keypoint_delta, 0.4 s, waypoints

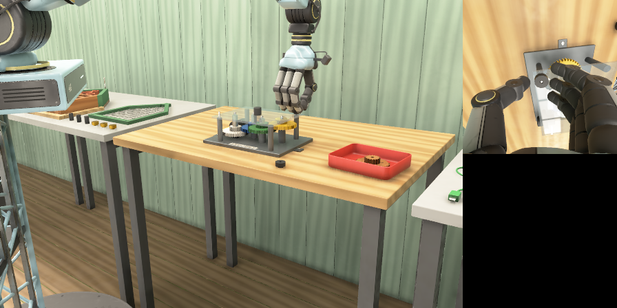R 195 264 1314, -5 100 -5, -73 -7 -68, 34, tips 0 -30 176, 30 27 178, 0 28 178, -30 27 178. Base. Camera 387, -1 30 95, 100 3 0

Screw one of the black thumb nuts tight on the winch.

R499506499493499493509501507t500507500i500494500m500493500r500493500 B500500500
